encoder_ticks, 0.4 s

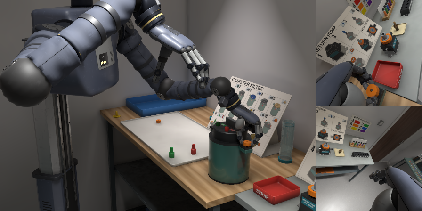R joints 75 68 -43 129 -105 99 -128, 447 -278 1362, 0 0 -100, 100 0 0, 96, tips 15 -12 123, 21 106 124, 4 106 125, -13 107 122, -28 104 102. L joints 28 23 -34 97 12 -77 38, 585 171 1035, 0 0 -100, -100 -5 0, 20, tips 14 -29 124, 23 -65 125, 6 -62 123, -10 -41 58, -21 -41 52. Torso joints 923. Base. Camera 667 -1116 1578, -29 91 -31, 95 31 -1
2899,2818,1561,3517,849,3171,597,96,15,-12,123,21,106,124,4,106,125,-13,107,122,-28,104,102,2363,2315,1659,3147,2189,1174,2477,20,14,-29,124,23,-65,125,6,-62,123,-10,-41,58,-21,-41,52,923,0,0,2048

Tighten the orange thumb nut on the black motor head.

2898,2821,1562,3517,849,3170,596,96,15,-12,123,21,106,124,4,106,125,-13,107,122,-28,104,102,2453,2431,1601,3036,2696,1345,1848,5,16,-45,120,22,-56,123,6,-59,122,-11,-42,57,-21,-42,51,923,0,0,2048
